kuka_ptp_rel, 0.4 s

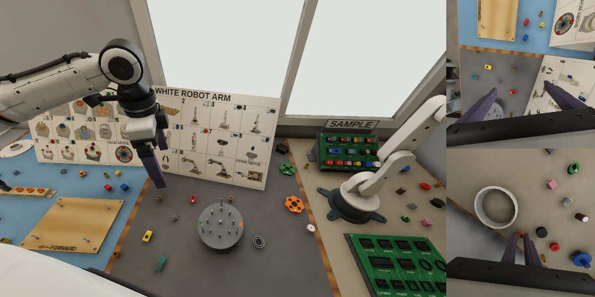R joints 85 49 -101 35 -85 68 -151, 589 -590 17, 15 -14 -98, 67 74 0, 17. L joints 83 63 -70 119 94 -104 -5, 390 280 149, 0 0 -100, 87 50 0, 128. Torso joints 324. Base. Head 18 44. Camera 148 25 497, 69 22 -69, 31 -95 0

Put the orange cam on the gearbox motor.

R: PTP_REL {A1 1.49, A2 0.68, A3 -0.13, A4 1.25, A5 -0.54, A6 1.20, A7 0.52}
R: GRIP(0.2)
L: PTP_REL {A1 -0.01, A2 0.05, A3 0.01, A4 0.03, A5 0.01, A6 0.02, A7 -0.02}
